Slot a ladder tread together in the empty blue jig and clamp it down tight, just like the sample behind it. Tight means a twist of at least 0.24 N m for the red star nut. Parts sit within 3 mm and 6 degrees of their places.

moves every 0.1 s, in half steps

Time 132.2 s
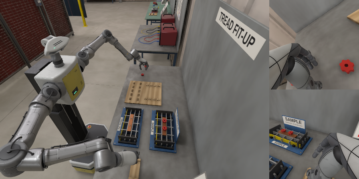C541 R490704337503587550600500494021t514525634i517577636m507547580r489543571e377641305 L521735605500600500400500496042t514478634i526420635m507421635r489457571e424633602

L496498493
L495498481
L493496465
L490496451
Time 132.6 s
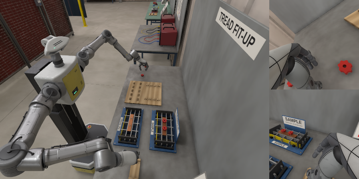C541 R490704337503587550600500494021t514525634i517577636m507547580r489543571e377641305 L520734599500600500400500496042t514478634i526420635m507421635r489457571e422633603

L487498441
L489500441
L492500451
L493500465
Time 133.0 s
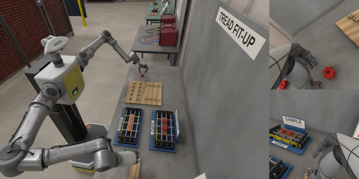C541 R490704337503587550600500494021t514525634i517577636m507547580r489543571e377641305 L518735588500600500400500496042t514478634i526420635m507421635r489457571e421634604

L495498481
L496498493
hold
hold
L496498491
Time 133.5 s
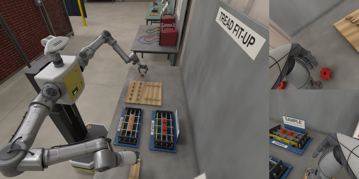C541 R490704337503587550600500494021t514525634i517577636m507547580r489543571e377641305 L517735587500600500400500496042t514478634i526420635m507421635r489457571e421635604

L495498481
L494498475
L494498477
L497498486
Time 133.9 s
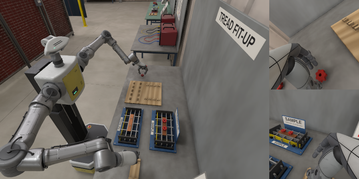C541 R490704337503587550600500494021t514525634i517577636m507547580r489543571e377641305 L517734582500600500400500496042t514478634i526420635m507421635r489457571e421635604

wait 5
L498498499
hold
hold
hold
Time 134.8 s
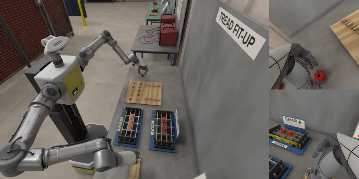C541 R490704337503587550600500494021t514525634i517577636m507547580r489543571e377641305 L517734581500600500400500496042t514478634i526420635m507421635r489457571e421635604

L496508499
L496520499t500498500i500501500m500501500
L498526499500502498500t501494500i500504500m500505500
L498526499i500504500
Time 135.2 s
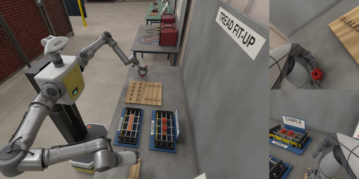C541 R490704337503587550600500494021t514525634i517577636m507547580r489543571e377641305 L516739581500600500400500497035t514475634i526423635m507424635r489457571e422637604

L496516501t501495500i500504500m500505500
Lt501496500i500504500m500505500
Lt501496500i500504500m500505500
Lt500501500i500504500m501500500
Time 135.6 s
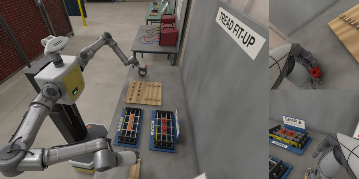C541 R490704337503587550600500494021t514525634i517577636m507547580r489543571e377641305 L516740581500600500400500497027t515471634i526428635m507428636r489457571e422639604

Lt500501500i500504500m500499500
Lt500499500i500499500m500501500
Lt501490498i499502499m499505498r500500499
Lt502485497i499504499m500507498r500500497
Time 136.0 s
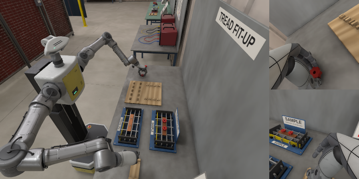C541 R490704337503587550600500494021t514525634i517577636m507547580r489543571e377641305 L516740581500600500400500497026t515470634i525428635m507429635r489457571e422639604

L498496500t501488497r500500497
L498486500t501488497i499506499m500507498r500500497
L498470499t501486496i499508498m500508497r500500497
L497444497t501486496r500500497
